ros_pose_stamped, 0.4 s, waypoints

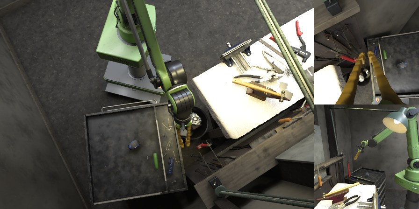R 462 -584 372, 27 -52 -81, -89 -45 0, 8. Camera 354 -631 1326, -5 19 -98, 97 25 -1
pose: {position: {x: 0.4615, y: -0.5838, z: 0.3720}, orientation: {x: 0.810, y: -0.498, z: 0.264, w: 0.160}}
gripper: {position: 0.0081}

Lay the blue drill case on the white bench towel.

pose: {position: {x: 0.4103, y: -0.6003, z: 0.2258}, orientation: {x: 0.751, y: -0.591, z: 0.232, w: 0.182}}
gripper: {position: 0.0413}
